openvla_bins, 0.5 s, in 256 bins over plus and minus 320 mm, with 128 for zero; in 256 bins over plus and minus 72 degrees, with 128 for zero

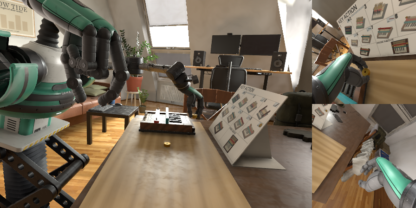R -89 -14 292, -4 98 20, 99 7 -13, 22, tips 15 28 124, 24 65 125, 6 65 125, -10 40 66, -22 39 59. L 172 47 926, -3 97 22, -85 10 -52, 20, tips 15 -30 125, 24 -66 126, 6 -64 125, -9 -41 58, -21 -40 52. Base. Camera 352, 5 -98 -20

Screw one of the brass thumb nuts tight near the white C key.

128 128 128 128 128 128 59 128 128 128 128 128 128 128 128 128 128 128 128 128 128 128 78 120 151 128 123 126 14 128 128 128 128 128 128 128 128 128 128 127 127 128 127 127 128 128 128
